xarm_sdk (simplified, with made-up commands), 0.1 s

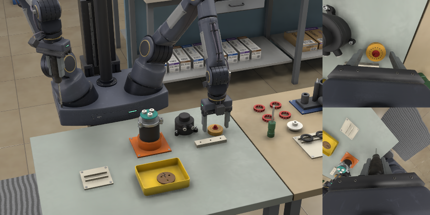R 338 -233 327, 0 0 -100, -67 -74 0, 29. L 406 332 26, -1 0 -100, 1 100 0, 79. Base. Camera 1968 -352 1146, -82 24 -52, 30 95 -2
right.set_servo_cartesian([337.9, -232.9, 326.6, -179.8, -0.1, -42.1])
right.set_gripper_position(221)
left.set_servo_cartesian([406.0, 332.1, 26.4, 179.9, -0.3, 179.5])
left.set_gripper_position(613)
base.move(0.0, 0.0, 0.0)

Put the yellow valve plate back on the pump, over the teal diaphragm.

right.set_servo_cartesian([337.7, -233.1, 326.8, -179.8, -0.1, -42.1])
right.set_gripper_position(144)
left.set_servo_cartesian([405.5, 332.2, 15.7, 179.9, -0.3, 179.6])
base.move(-0.1, 0.0, 0.0)
